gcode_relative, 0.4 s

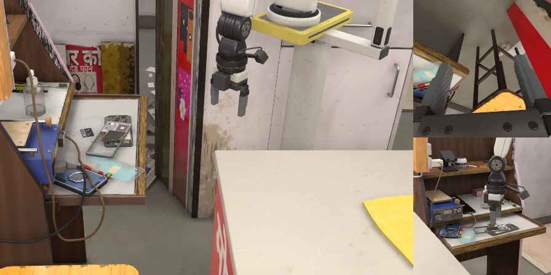R 411 38 194, 0 0 -100, 0 100 0, 68. Camera 1336 716 798, -67 -53 -52, -65 76 5

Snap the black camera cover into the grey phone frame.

G91 G1 X4.8 Y-63.9 Z-9.5 A0.0 B0.0 C-13.4 S68.0
